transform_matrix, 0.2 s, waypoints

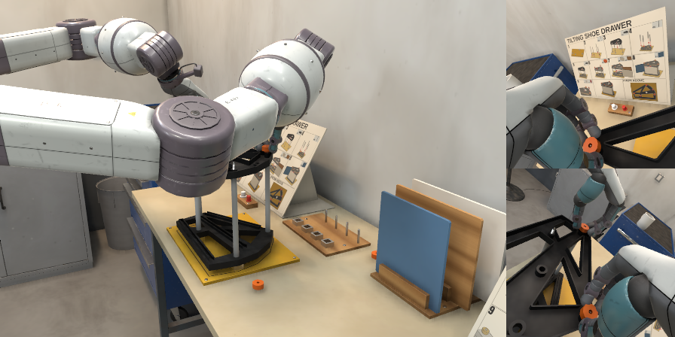R 809 -21 276, 0 0 -100, -24 97 0, 15, tips 21 41 153, 34 77 154, 9 76 154. L 678 158 277, 0 0 -100, -70 -71 0, 19, tips 21 -37 153, 34 -77 154, 9 -76 155. Base. Camera 330 -981 547, 40 87 -30, 91 -42 -1
right matrix: -0.970 -0.242 -0.003 0.809 -0.242 0.970 -0.003 -0.021 0.004 -0.003 -1.000 0.276; gripper: 0.015; thumb: 0.021 0.041 0.153; index: 0.034 0.077 0.154; middle: 0.009 0.076 0.154
left matrix: 0.714 -0.700 0.002 0.678 -0.700 -0.714 0.001 0.158 0.001 -0.002 -1.000 0.277; gripper: 0.019; thumb: 0.021 -0.037 0.153; index: 0.034 -0.077 0.154; middle: 0.009 -0.076 0.155
base: 0.000 0.000 0.000

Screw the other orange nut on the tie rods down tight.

right matrix: -0.971 -0.241 -0.004 0.809 -0.241 0.971 -0.004 -0.021 0.005 -0.003 -1.000 0.276; gripper: 0.000; thumb: 0.024 0.065 0.144; index: 0.032 0.065 0.151; middle: 0.008 0.066 0.150
left matrix: 0.712 -0.702 0.000 0.678 -0.702 -0.712 -0.002 0.159 0.001 0.001 -1.000 0.276; gripper: 0.002; thumb: 0.023 -0.051 0.149; index: 0.033 -0.072 0.153; middle: 0.009 -0.070 0.152
